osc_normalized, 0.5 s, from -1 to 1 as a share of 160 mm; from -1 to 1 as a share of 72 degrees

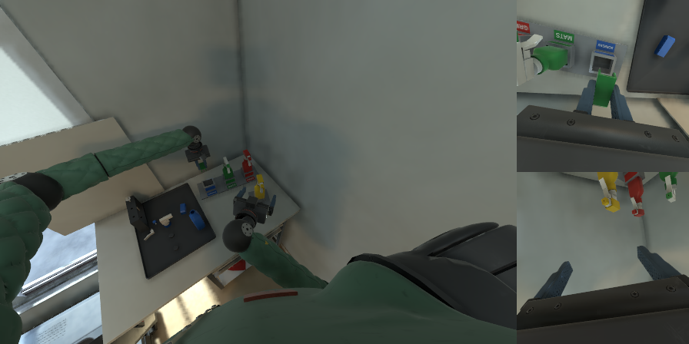R 491 -130 348, 77 -52 -36, 56 83 0, 110. L 844 85 211, 0 0 -100, -14 99 0, 25. Base. Camera 138 -21 902, 63 -19 -75, -29 -96 0

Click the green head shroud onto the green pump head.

[-0.001, -0.005, 0.000, 0.000, 0.000, 0.000, -1.00, 0.077, -0.623, 0.211, 0.001, 0.002, -0.007, 0.65, 0.000, 0.000, 0.000]
